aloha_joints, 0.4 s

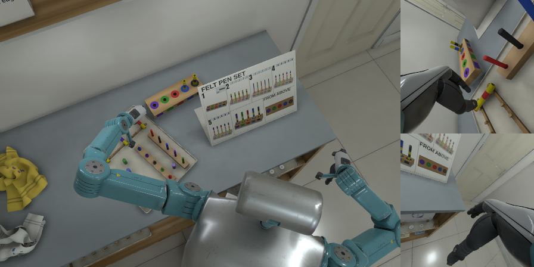R joints 68 43 -39 140 49 -114 64, 463 -193 137, 0 1 -100, 100 0 0, 96, tips 15 -12 123, 21 106 124, 4 106 125. L joints 51 120 -73 109 134 -10 -65, 385 611 63, 18 35 -92, -94 33 -5, 12, tips 15 -28 124, 16 -66 125, 6 -44 74. Torso joints 179. Base. Camera -74 121 1384, 35 15 -93, 40 -92 0
[0.894, 2.094, -1.278, 1.900, 2.339, -0.167, -1.135, 0.13, 0.015, -0.028, 0.124, 0.016, -0.066, 0.125, 0.006, -0.044, 0.074, 1.179, 0.758, -0.681, 2.440, 0.852, -1.982, 1.115, 1.00, 0.015, -0.012, 0.123, 0.021, 0.106, 0.124, 0.004, 0.106, 0.125, 0.179, 0.000, 0.000, 0.000]

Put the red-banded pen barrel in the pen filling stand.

[0.844, 2.091, -1.280, 1.924, 2.307, -0.090, -1.132, 0.12, 0.016, -0.027, 0.124, 0.016, -0.066, 0.125, 0.006, -0.044, 0.074, 1.179, 0.758, -0.681, 2.440, 0.852, -1.982, 1.115, 1.00, 0.015, -0.012, 0.123, 0.021, 0.106, 0.124, 0.004, 0.106, 0.125, 0.179, 0.000, 0.000, 0.000]
